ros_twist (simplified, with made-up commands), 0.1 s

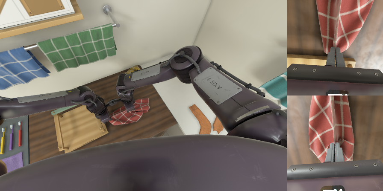R 441 52 835, -2 6 -100, 94 33 0, 2. L 398 177 832, 2 -7 -100, -94 -33 1, 2. Base. Head -8 60. Camera 123 -7 1556, 49 -7 -87, -14 -99 0

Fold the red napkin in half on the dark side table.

right_twist: {linear: {x: -0.001, y: -0.004, z: 0.042}, angular: {x: 0.00, y: 0.00, z: 0.00}}
right_gripper: {position: 0.036}
left_twist: {linear: {x: 0.000, y: 0.000, z: 0.000}, angular: {x: 0.00, y: 0.00, z: 0.00}}
left_gripper: {position: 0.003}
cmd_vel: {linear: {x: 0.000, y: 0.000}, angular: {z: 0.00}}
head: {pan: 0.00, tilt: 0.00}
